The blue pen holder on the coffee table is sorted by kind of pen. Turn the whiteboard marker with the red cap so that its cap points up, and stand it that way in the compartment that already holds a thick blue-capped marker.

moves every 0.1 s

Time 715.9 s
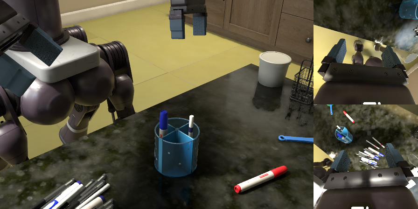C531 R457554371575565489487498401094e368466341 L520582481505596472437481425094e577482525

hold
L501500500
L503499501500499499500
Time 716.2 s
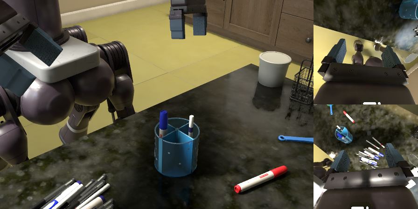C531 R457554371575565489487498401094e368466341 L520582481505596472437481425094e577482525

L507498503501498498500
L512497505502497497500
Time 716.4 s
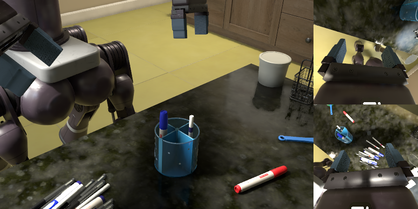C531 R457554371575565489487498401094e368466341 L522582481507596473438483423094e577482526

L518496506502495496500
L523495508502494495500
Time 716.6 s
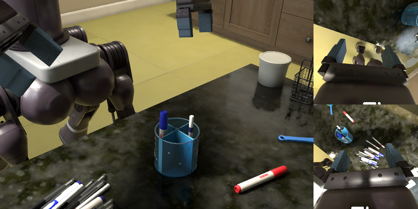C531 R457554371575565489487498401094e368466341 L526581483511596475441486421094e576480529

L526494511502492495500
L528492513503491494500e496483520
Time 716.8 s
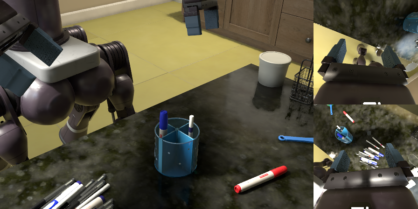C531 R457554371575565489487498401094e368466341 L532579485516596477445490417094e576477533

L530490515503489494500e494482521
L531489517503488494500e492483526
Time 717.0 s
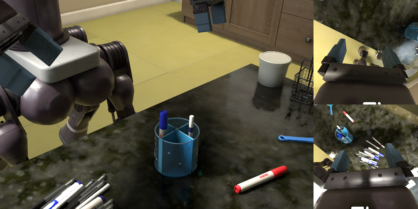C531 R457554371575565489487498401094e368466341 L538577488522596481451494413094e574473537

L531489520503486494500e490485531
L530488522503485495500e487487534
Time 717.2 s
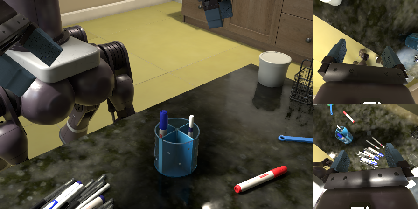C531 R457554371575565489487498401094e368466341 L545575493528595485460498408094e572470544

L527488523503484496500
L523489524502483497500
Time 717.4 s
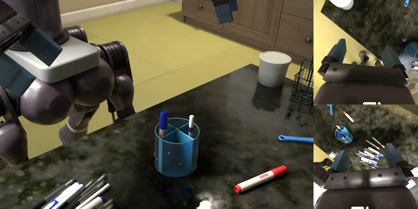C531 R457554371575565489487498401094e368466341 L549573496531595489468499405094e569467552

L519491525502482498500
L514493524501481499500e480503538
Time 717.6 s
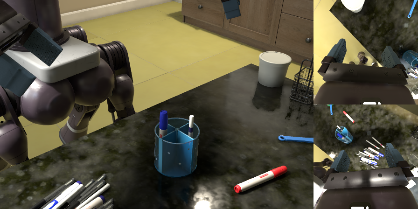C531 R457554371575565489487498401094e368466341 L554570503533594496484501401094e565467560

Re500500500 L509495522500481501500e479510538
L503499519499482504500e476515540
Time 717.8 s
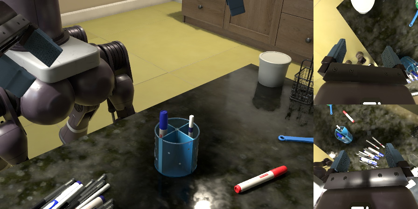C531 R457554371575565489487498401094e367467341 L556569507533594500497501400094e560469568

L497502515497481506500e475522538
L491506512496482508500e474528534
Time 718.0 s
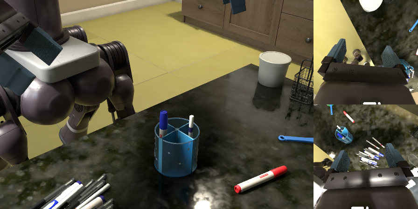C531 R457554371575565489487498401094e368466341 L554570510528596502511499401094e555473576

L487508505495484509500e474533531
L483510500495485510500e475539527
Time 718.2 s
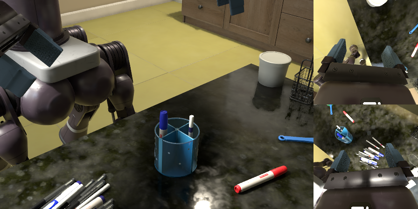C531 R457554371575565489487498401094e368467341 L552572511521598501523496403094e550480583

L479511495494487512500e477542522
L477512488493489513500e477544516
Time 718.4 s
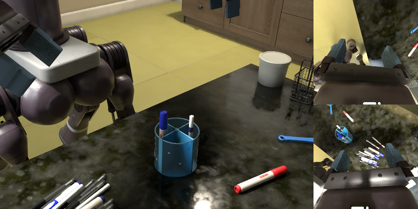C531 R457555371575565489487498401094e367467341 L547575509512599498532495405094e545488587

L475510482491491514500e478545510
L472509479491492514500e481545505
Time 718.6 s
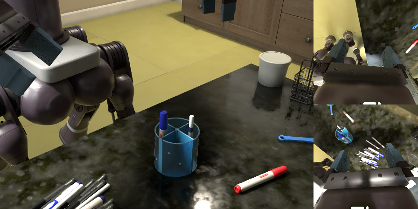C531 R457554371575565489487498401094e368466341 L542576505503600492538492408094e540498590

L472509476491494514500e482545501
L473507473491496514500e484544498
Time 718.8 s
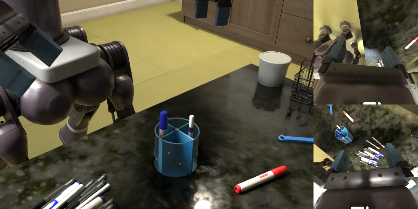C531 R457555371575565489487498401094e368466341 L536578500493599486543491410094e536507590

L474504472491497514500e486541495
L475501472492499513500e488539492
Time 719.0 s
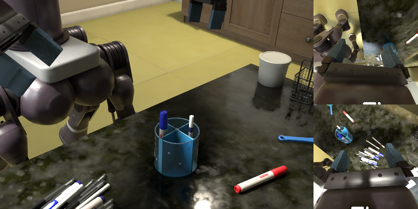C531 R457554371575565489487498401094e368467341 L531579494484597480546489412094e533516589

L476500473492500512500e489535490
L478499476493500510500e490531490
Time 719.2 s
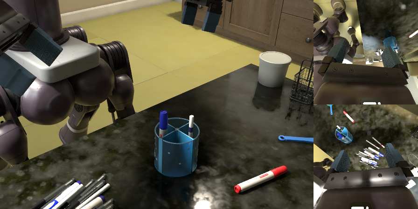C531 R457554371575565489487498401094e368466341 L526579489476594475546488412094e531524587

L481498478493500509500e492526490
L484497481494501508500e494522490
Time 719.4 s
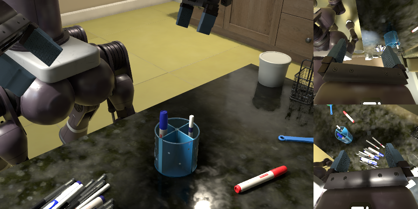C531 R457554371575565489487498401094e368466341 L522578484470591470547487413094e529529585

L487497484495501506500e495518491
L490497489497501504500e496513493
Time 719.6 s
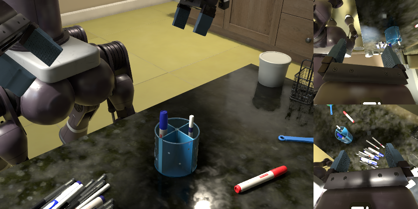C531 R457554371575565489487498401094e368467341 L519578481466589468547486413094e528533583

L494498493498501503500
L497499496
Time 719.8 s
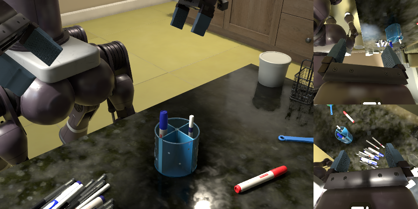C531 R457554371575565489487498401094e368466341 L518577480464588467546486412094e528535582

hold
hold
hold
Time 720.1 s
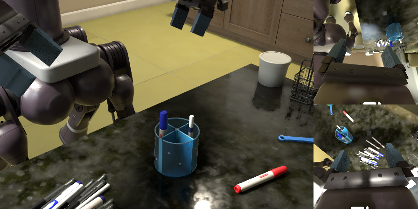C531 R457554371575565489487498401094e368466341 L518577480464588467546486412094e528535581

L503500496
L508501490500500500494
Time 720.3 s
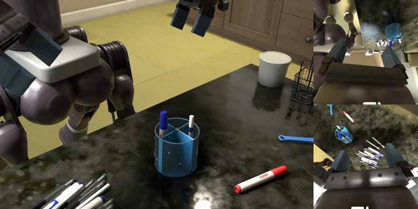C531 R457554371575565489487498401094e368466341 L518577479464588467546486412094e529536581

L515502479
L522503470500500500488
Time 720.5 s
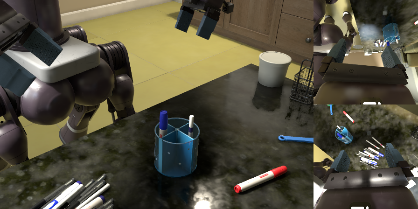C531 R457554371575565489487498401094e368466341 L521578476464587467546486412094e532538577

L528504462e523522462
L531505458500500500494e523523457
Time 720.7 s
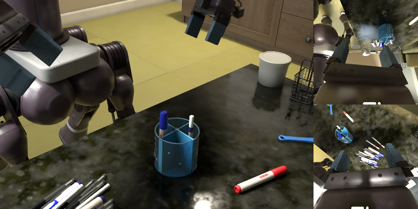C531 R457554371575565489487498401094e368466341 L528579466464587467546486412076e537542569

L532506455
L532508455500500500494
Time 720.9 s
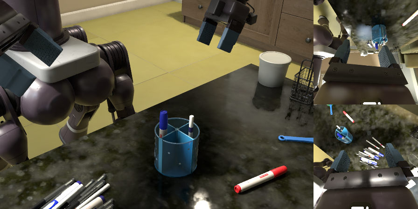C531 R457554371575565489487498401094e368467341 L533580459464588468546486412076e542547560

L532510455
L531512456500499500494
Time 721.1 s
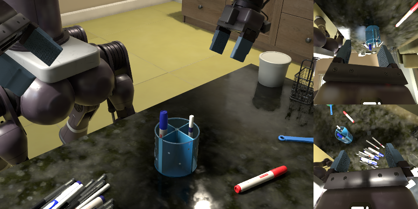C531 R457554371575565489487498401094e368467341 L542582447464587467546487412064e546549550

L531513456
L530515456499500499494e509511454
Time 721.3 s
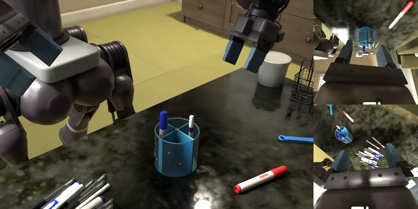C531 R457554371575565489487498401094e368467341 L548585438464587467547487413058e549552540

L529518457e506510453
L528521457500500500494e505508453
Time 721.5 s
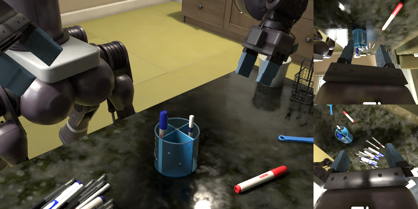C531 R457554371575565489487498401094e368466341 L554589429464587467546486412052e551554531

L527523458
L525527459500499499494
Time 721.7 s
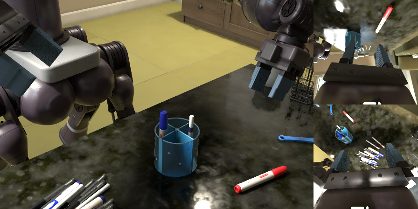C531 R457554371575565489487498401094e368466341 L560594420463587467546487412046e552555520

L522532461
L519536464
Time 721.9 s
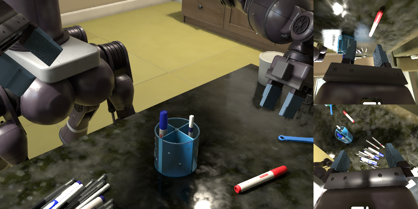C531 R457554371575565489487498401094e368466341 L563599414464587467547486413046e552555511

L514538470
L509537477
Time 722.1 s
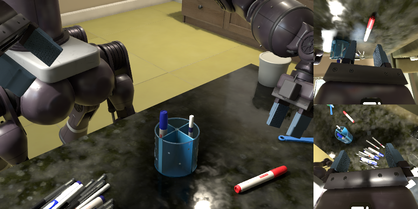C531 R457554371575565489487498401094e368466341 L567609406464587467547486413046e551556502

L503531486
L500523492
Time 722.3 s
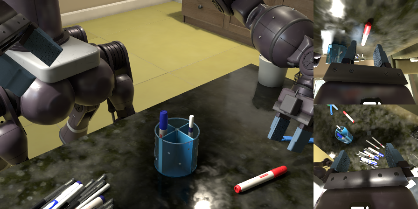C531 R457554371575565489487498401094e368466341 L567615403464587467547486413046e549557496

L500514497
L499507499
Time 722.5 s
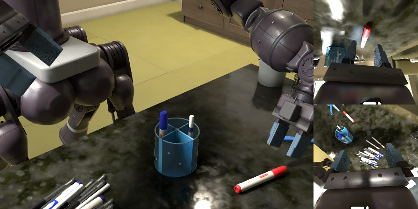C531 R457554371575565489487498401094e368466341 L567617402464587467547486413046e548557494

L500502500500500500500
hold
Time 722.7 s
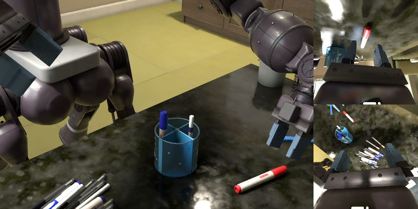C531 R457554371575565489487498401094e368466341 L567617402464587467547486413046e548557494

hold
hold
L499505500500500500488
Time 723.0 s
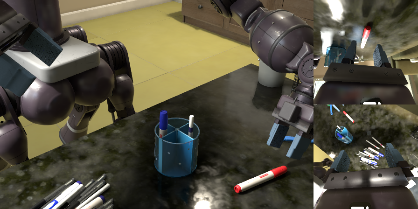C531 R457554371575565489487498401094e368466341 L567617402464587467547486413046e548557494

L499511499
L498517498
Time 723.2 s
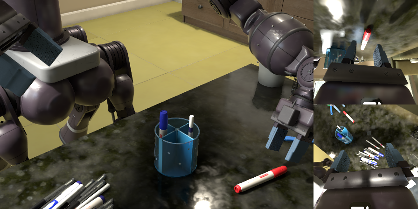C531 R457554371575565489487498401094e368466341 L567620402464587467547486413045e547557493

L498520496500501499500
L497519496
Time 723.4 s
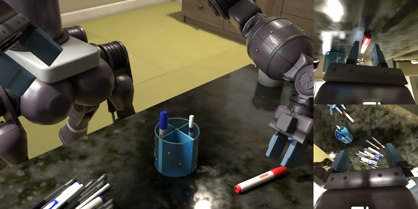C531 R457554371575565489487498401094e368466341 L566625401464588467546486412034e546558491

L498514497
L499509498
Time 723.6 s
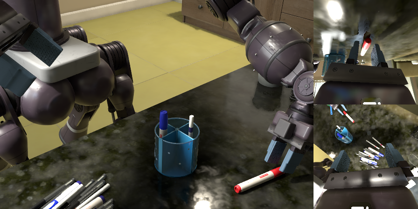C531 R457554371575565489487498401094e368466341 L566627401465588467546486412034e545558489

L500505498
L500503499
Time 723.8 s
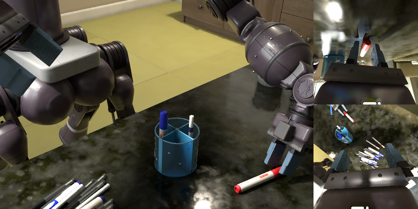C531 R457554371575565489487498401094e368466341 L566628400465588467546486412034e545558488

hold
hold
L500500501500500500466
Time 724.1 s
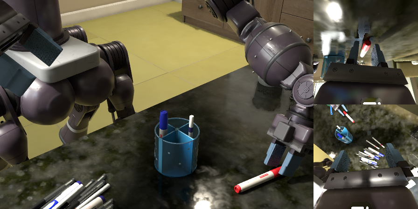C531 R457554371575565489487498401094e368466341 L566628400465588467546486412034e545558487

hold
hold
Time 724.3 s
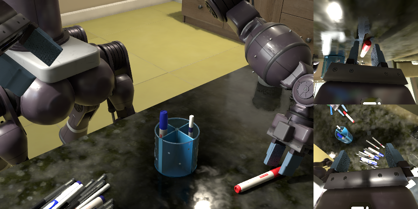C531 R457554371575565489487498401094e368466341 L566629400465588467546486412027e545558488

hold
hold
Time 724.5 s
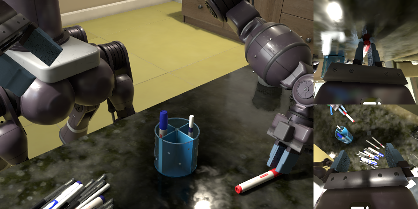C531 R457554371575565489487498401094e368466341 L566629400465588467546486412015e545558488

hold
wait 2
L500494500
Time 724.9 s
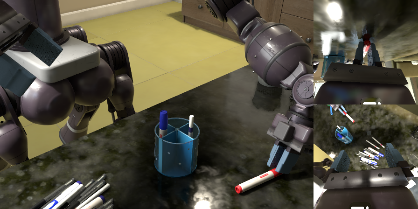C531 R457554371575565489487498401094e368466341 L566628400465588467546486412015e545558488

L500487500
L499475500500500499500
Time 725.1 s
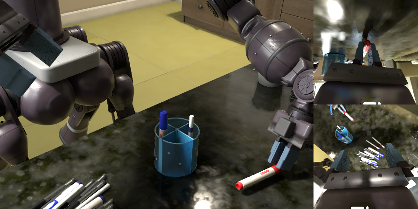C531 R457554371575565489487498401094e368466341 L566625400465588467546486412015e545558489

L497465500499502497500
L496459501498505492500
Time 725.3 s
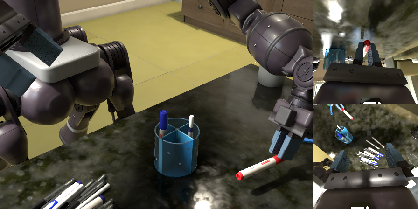C531 R457554371575565489487498401094e368466341 L565617400468589467544483412015e547558493

L494459502498508487500
L491461503498510485500
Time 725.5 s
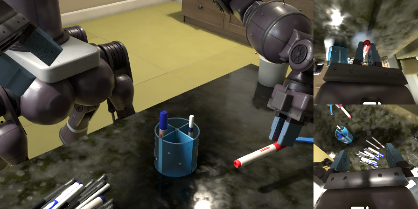C531 R457554371575565489487498401094e368466341 L564608401475591468536478409015e550557497

L490462502497510485500
L488464503497510485500
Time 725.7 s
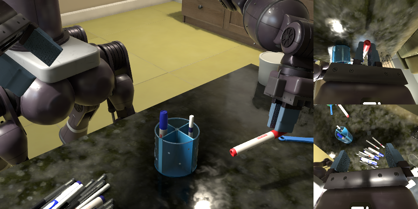C531 R457554371575565489487498401094e368466341 L562600402483593467527472408015e552555501

L486466504497510485500
L485467504498510485500
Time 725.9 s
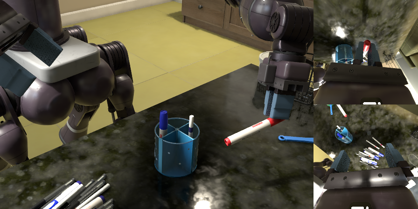C531 R457554371575565489487498401094e368466341 L559593403491594466517468407015e554553504

L484469504498510485500
L482470504497510485500
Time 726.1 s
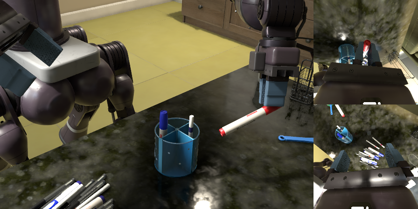C531 R457554371575565489487498401094e368466341 L555587403499594465506465406015e556552505

L480472505497510485500
L479473505497510485500
